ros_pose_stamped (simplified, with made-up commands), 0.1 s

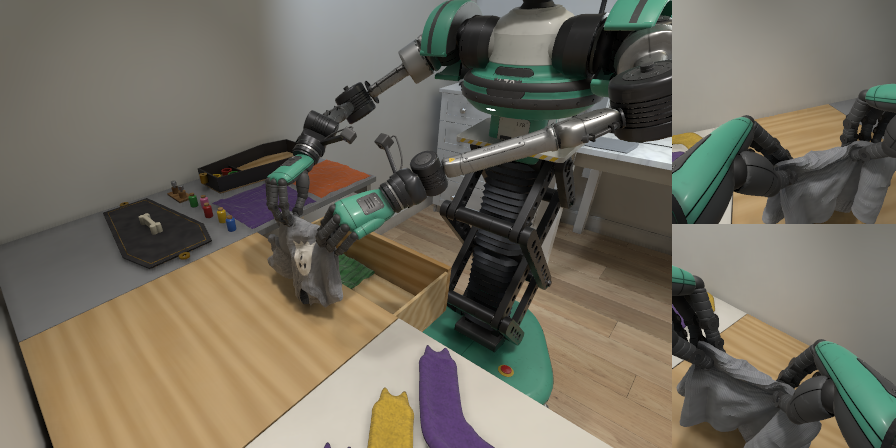R 632 -177 944, 27 24 -93, 96 0 28, 0, tips 16 41 123, 20 56 126, 5 54 124, -13 49 122, -28 51 109. L 633 -71 947, 23 -58 -78, -96 -1 -28, 3, tips 15 -36 126, 21 -53 127, 4 -53 126, -12 -47 122, -27 -48 110. Base. Camera 1037 405 1330, -58 -64 -50, -72 69 -5
right_pose: {position: {x: 0.6318, y: -0.1765, z: 0.9436}, orientation: {x: 0.682, y: 0.708, z: 0.183, w: 0.013}}
right_gripper: {position: 0.0000}
right_thumb: {thumb_x: 0.0156, thumb_y: 0.0408, thumb_z: 0.1231}
right_index: {index_x: 0.0200, index_y: 0.0556, index_z: 0.1258}
right_middle: {middle_x: 0.0046, middle_y: 0.0543, middle_z: 0.1244}
right_ring: {ring_x: -0.0127, ring_y: 0.0491, ring_z: 0.1220}
right_little: {little_x: -0.0279, little_y: 0.0509, little_z: 0.1092}
left_pose: {position: {x: 0.6334, y: -0.0705, z: 0.9470}, orientation: {x: 0.638, y: -0.694, z: 0.309, w: 0.120}}
left_gripper: {position: 0.0026}
left_thumb: {thumb_x: 0.0149, thumb_y: -0.0359, thumb_z: 0.1259}
left_index: {index_x: 0.0206, index_y: -0.0534, index_z: 0.1265}
left_middle: {middle_x: 0.0041, middle_y: -0.0535, middle_z: 0.1263}
left_ring: {ring_x: -0.0123, ring_y: -0.0473, ring_z: 0.1220}
left_little: {little_x: -0.0271, little_y: -0.0485, little_z: 0.1096}
base: {forward: 0.0000, left: 0.0000, turn_left: 0.000}

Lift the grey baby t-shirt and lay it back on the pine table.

right_pose: {position: {x: 0.6575, y: -0.1762, z: 0.9427}, orientation: {x: 0.683, y: 0.705, z: 0.192, w: 0.023}}
right_thumb: {thumb_x: 0.0173, thumb_y: 0.0566, thumb_z: 0.1168}
right_index: {index_x: 0.0197, index_y: 0.0424, index_z: 0.1207}
right_middle: {middle_x: 0.0047, middle_y: 0.0505, middle_z: 0.1226}
right_ring: {ring_x: -0.0127, ring_y: 0.0499, ring_z: 0.1220}
right_little: {little_x: -0.0278, little_y: 0.0509, little_z: 0.1092}
left_pose: {position: {x: 0.6589, y: -0.0700, z: 0.9467}, orientation: {x: 0.636, y: -0.694, z: 0.318, w: 0.110}}
left_gripper: {position: 0.0000}
left_thumb: {thumb_x: 0.0169, thumb_y: -0.0632, thumb_z: 0.1153}
left_index: {index_x: 0.0196, index_y: -0.0375, index_z: 0.1203}
left_middle: {middle_x: 0.0046, middle_y: -0.0448, middle_z: 0.1220}
left_ring: {ring_x: -0.0122, ring_y: -0.0471, ring_z: 0.1219}
left_little: {little_x: -0.0270, little_y: -0.0484, little_z: 0.1096}
